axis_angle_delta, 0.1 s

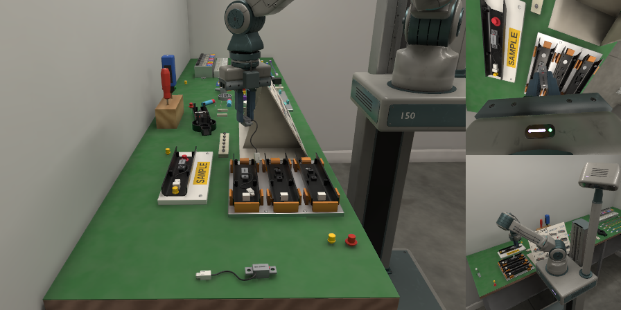R 192 -459 162, -1 0 -100, -40 92 0, 15. Base. Camera 1066 -452 446, -91 -4 -40, -4 100 -1

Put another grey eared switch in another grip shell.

position: 2.6 3.4 0.1; rotation: 0.00 0.00 -1.00 9.5; gripper: 0.0
base: 0.0 0.0 0.0
